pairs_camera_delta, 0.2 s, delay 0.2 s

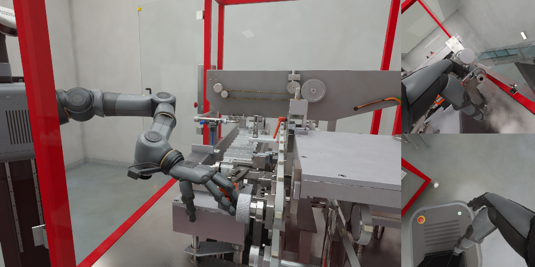R -765 692 860, 42 55 72, -4 81 -59, 96, tips 17 -13 122, 29 106 124, 6 107 125, -18 107 121. L 25 177 578, 41 91 -1, -77 35 53, 96, tips 17 13 122, 29 -106 123, 6 -107 125, -16 -89 124. Camera 1356, 1 -97 -23

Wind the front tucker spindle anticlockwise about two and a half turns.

R: position x=-1 y=+0 z=+0 rotation rx=+0.0 ry=+0.0 rz=-0.1 | L: position x=-17 y=-50 z=-5 rotation rx=-0.1 ry=-0.3 rz=+0.4 thumb thumb_x=+0 thumb_y=+0 thumb_z=+0 index index_x=+0 index_y=+0 index_z=+0 middle middle_x=+0 middle_y=+0 middle_z=+0 ring ring_x=-1 ring_y=-14 ring_z=-2
